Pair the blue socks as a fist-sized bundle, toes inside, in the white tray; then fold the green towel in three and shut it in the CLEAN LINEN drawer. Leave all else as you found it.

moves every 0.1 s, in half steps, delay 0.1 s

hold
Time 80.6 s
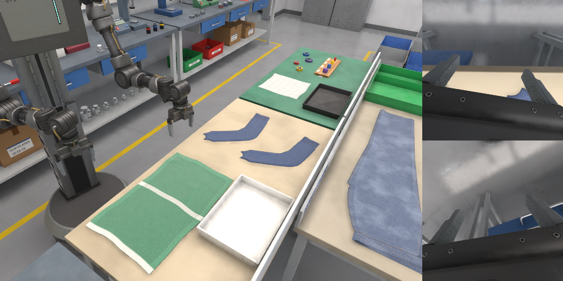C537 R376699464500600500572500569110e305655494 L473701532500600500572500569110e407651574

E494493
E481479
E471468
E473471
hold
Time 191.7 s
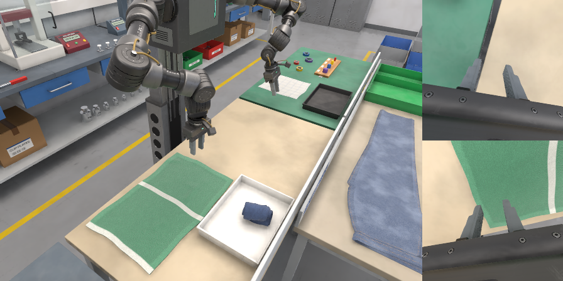C537 R491676466499600501436500423036e442580439 L595681594529594483449500414040e612588649

R488496504 B448503437
R493498504 B442504428
B438504425
B438504426
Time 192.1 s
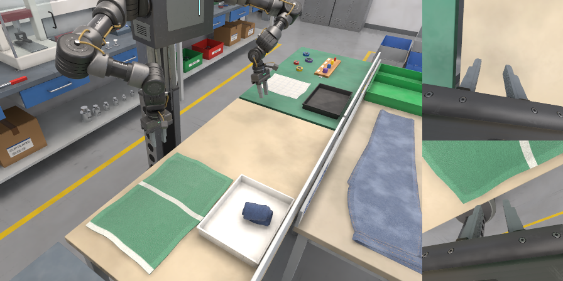C537 R443676481500600501421501439036e386580468 L572680584525594477432500427040e600588632

B438504426
R500498503 L502500501 B442504430
B449503438
B458502450
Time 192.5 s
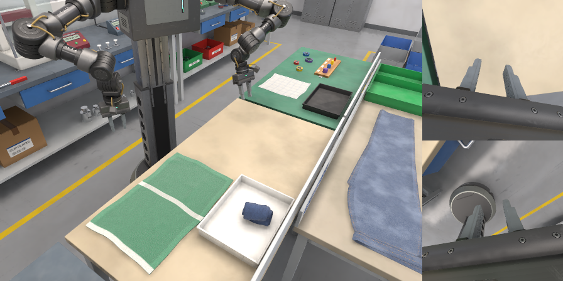C537 R406676503500600501411501455036e352580496 L551680579521594472420500440040e589588622

R506500497 L505504498 B469502463
R510502494 B479501476
B492501490
R507502494 L505502498 B503501494
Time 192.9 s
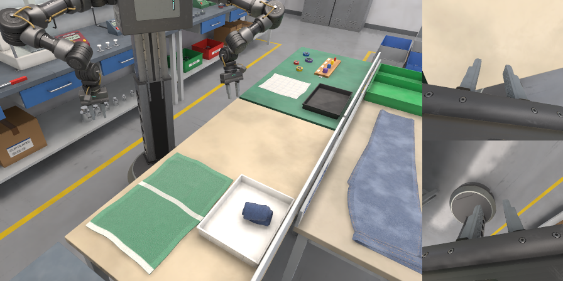C537 R383676521501600500406501466036e329580520 L537680579517594470413500451040e581588617

B515500485
B525500471
R498502495 L499502493 B534499460
L497502492 B542498451
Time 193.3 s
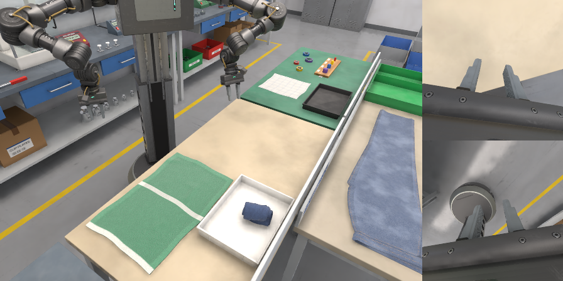C537 R381676516500600500404500471036e325580518 L538680568515594469411500455040e583588600

B550498442
R498502499 B558497436
B564496430
R499502498 B567495425
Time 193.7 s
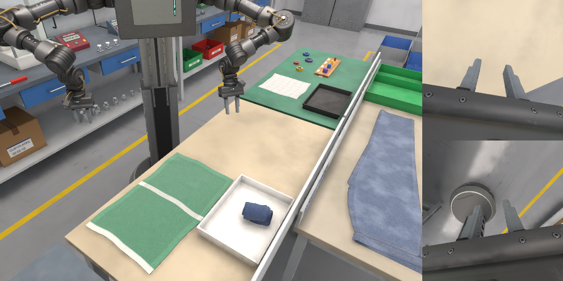C537 R368676506500600501401500487036e313580517 L531680531510594467404500470040e580588551

L497500495 B571495422
B571495423
B571495423
B568495425
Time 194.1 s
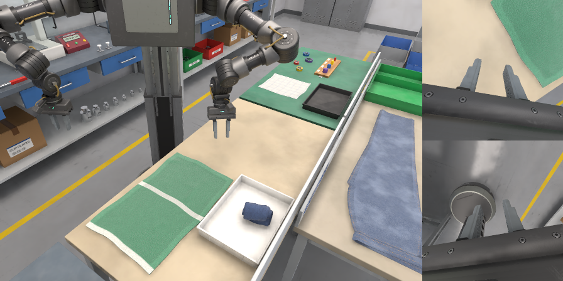C537 R349676495500600501400500509036e297580518 L513681482502594466400500492040e565588492

B566495428
L500498504 B561495434
B555496442
B548497451
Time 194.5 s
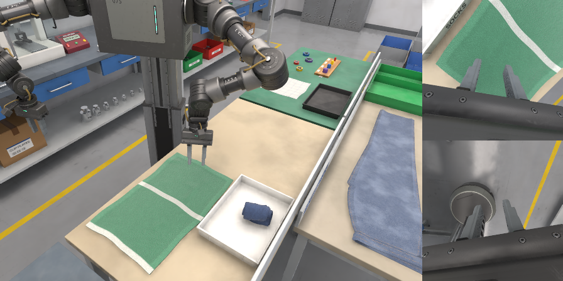C537 R329676490501600501405500530036e284580523 L487681443495594466401500513040e541588443

R501498504 B540498460
R503498503 L504498505 B530498469
B520499479
R503498503 B509499490
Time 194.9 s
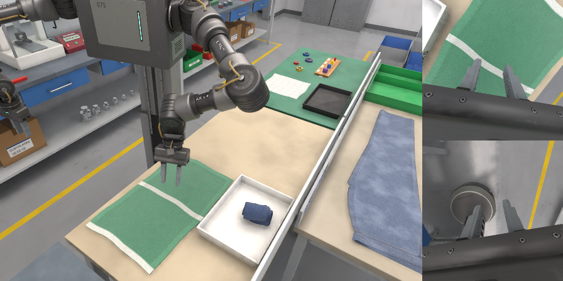C537 R317676487501600501409501541036e277580525 L469681423492594467403500524040e526588421

L506498506
R505496502
L503498503
hold
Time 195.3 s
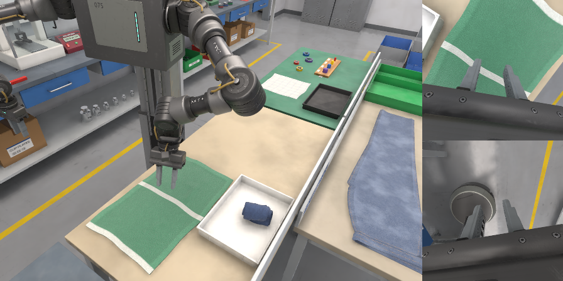C537 R317676487501600500409500541036e277581525 L469680423491594467403500525040e526588420

hold
R497502499
hold
hold
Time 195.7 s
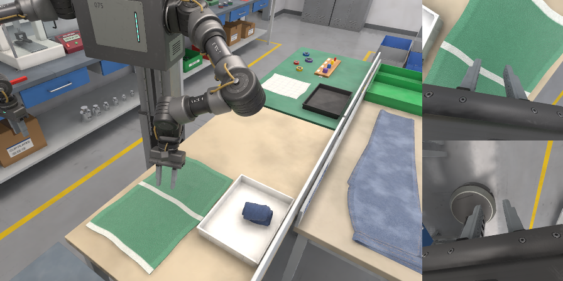C537 R316676487501600501409500541036e277581525 L468680422491594467403500525040e525588420

hold
hold
R542520493495502491500 B500500500
R587540488490504483500
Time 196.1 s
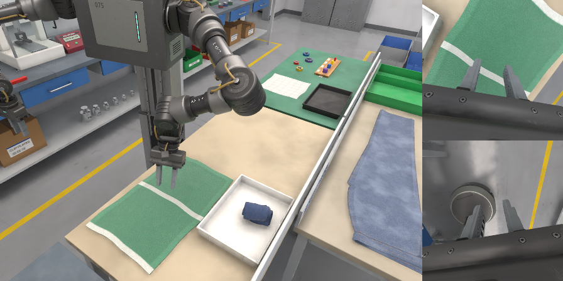C537 R317676487501600500409501542036e277582525 L468680422491594467403500525040e525588420

R612552488486506479500
R614550487484506478500
R612548488486506478500
R610548486486506478500e526564491
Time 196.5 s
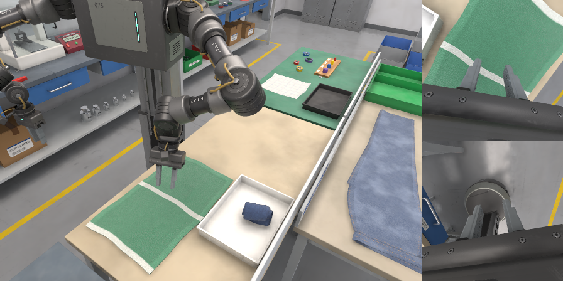C537 R339687485515598491412518544036e282594522 L468680422491594467403500525040e525588420

R612550486485506476500e529564492
R610548486486504478500e531568497
R610548486486504478500e537576504
R612548486486506478500e543580508
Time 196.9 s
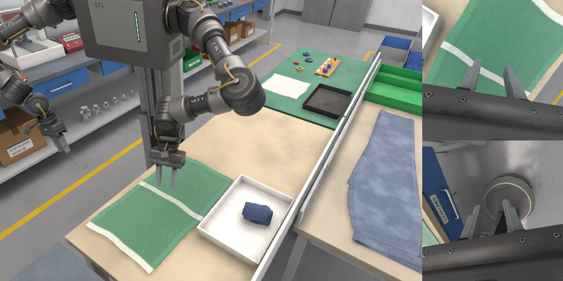C537 R362697482530593481418535545036e289608520 L468680422491594467403500525040e525588420

R610548488485506476500e546578511
R610546488485506476500e553578511
R608546487488504477500e560578513
R610546486488504477500e566578513
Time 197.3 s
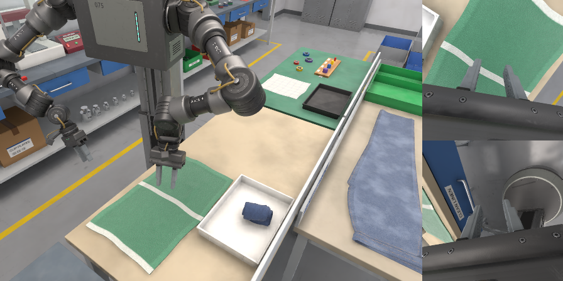C537 R384706479544585471427552544036e300624521 L468680422491594467403500525040e525588420

R611548484487506475500e572576512
R609550484488506477500e577572509
R603556480489504481500e587566501
R595562475491502486500e592558490
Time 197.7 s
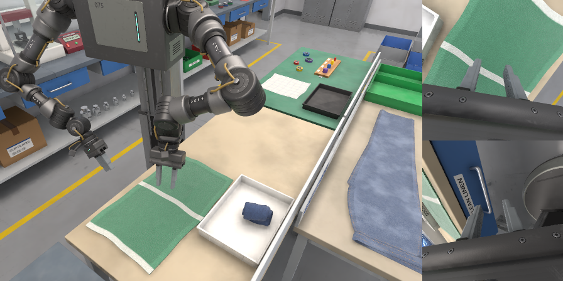C537 R406716476556575463438567541036e316639522 L468680422491594467403500525040e525588420

R585570465
R573572461
R543546472
hold
